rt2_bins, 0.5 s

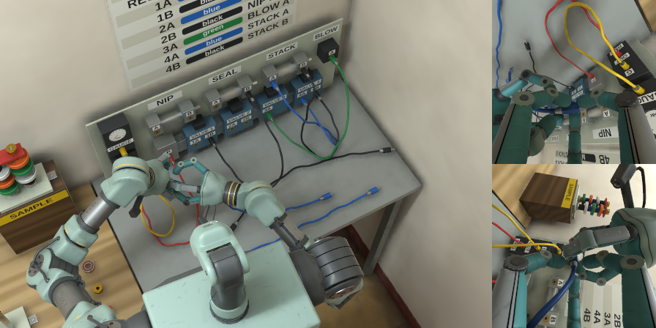R 502 -19 265, 63 77 -7, 32 -17 93, 30, tips 0 -23 133, 20 11 132, -20 11 133. L 519 -4 252, 36 -35 -87, 35 91 -22, 14, tips 0 15 130, 13 -5 131, -15 -7 130. Base. Camera -351 115 1761, 47 -19 -86, -38 -92 -1

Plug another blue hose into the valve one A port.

0 129 129 128 128 128 128 217 128 132 128 125 126 128 131 126 128 128 128 128 128 128 128 255 128 128 128 128 128 128 128 128 128 128 128 128
